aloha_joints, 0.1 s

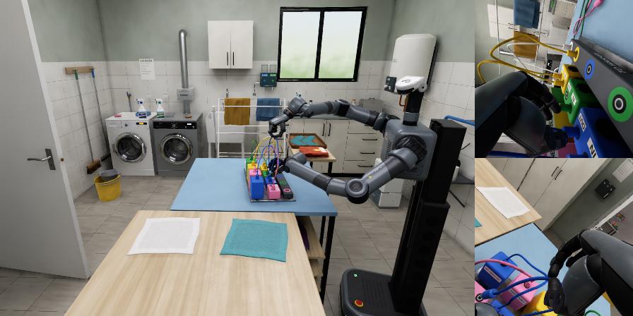R joints 101 36 -78 77 77 -56 40, 708 75 323, 13 5 -99, 86 49 14, 0, tips 18 36 108, 24 51 110, 6 45 63, -14 43 56. L joints 42 35 -33 78 -115 34 118, 712 44 106, 69 -1 -72, -25 94 -25, 27, tips 16 -25 123, 25 -68 124, 6 -68 125, -14 -68 121. Torso joints 705. Base. Camera 459 1540 736, 28 -90 -34, -95 -30 0
[0.727, 0.613, -0.569, 1.354, -2.003, 0.594, 2.057, 0.28, 0.016, -0.025, 0.123, 0.025, -0.068, 0.124, 0.006, -0.068, 0.125, -0.014, -0.068, 0.121, 1.770, 0.629, -1.364, 1.344, 1.348, -0.977, 0.705, 0.00, 0.018, 0.036, 0.108, 0.024, 0.051, 0.110, 0.006, 0.045, 0.063, -0.014, 0.043, 0.056, 0.705, 0.000, 0.000, 0.000]

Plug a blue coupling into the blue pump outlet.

[0.685, 0.642, -0.568, 1.462, -2.070, 0.614, 2.147, 0.28, 0.016, -0.025, 0.123, 0.025, -0.069, 0.124, 0.006, -0.067, 0.125, -0.015, -0.068, 0.121, 1.750, 0.686, -1.338, 1.376, 1.455, -0.949, 0.517, 0.00, 0.019, 0.048, 0.102, 0.023, 0.039, 0.101, 0.006, 0.045, 0.063, -0.013, 0.043, 0.056, 0.705, 0.000, 0.000, 0.000]
